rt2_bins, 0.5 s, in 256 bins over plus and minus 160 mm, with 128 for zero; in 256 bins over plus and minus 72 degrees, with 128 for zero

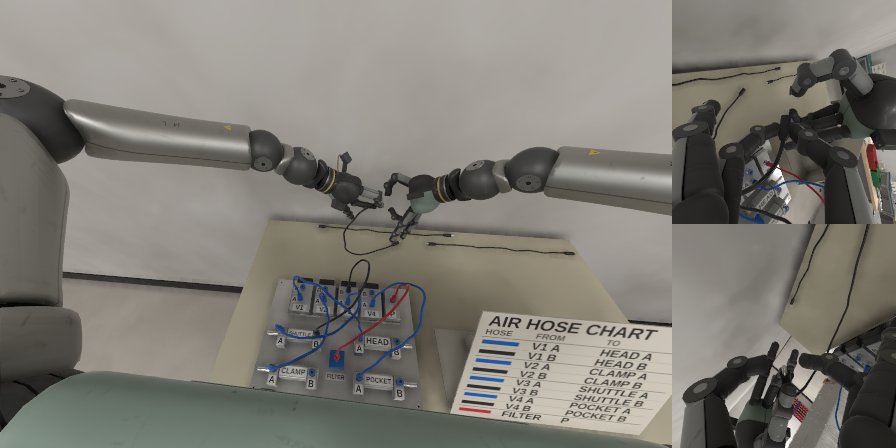R 595 -89 1123, 37 65 -67, -70 -28 -66, 30, tips 0 -25 129, 23 102 129, 0 23 130, -23 101 131. L 569 -52 1136, 22 -76 -62, -38 -65 66, 6, tips 0 13 144, 23 -78 145, 0 -11 146, -23 -89 140. Base. Head 6 49. Camera 133 7 1556, 65 7 -76, 10 -99 0

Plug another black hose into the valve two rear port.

0 113 100 211 129 126 143 194 128 128 128 128 128 128 128 128 128 128 128 128 121 136 126 155 121 121 255 128 135 132 128 128 128 128 117 135 128 130 129 128 128 128 128 128
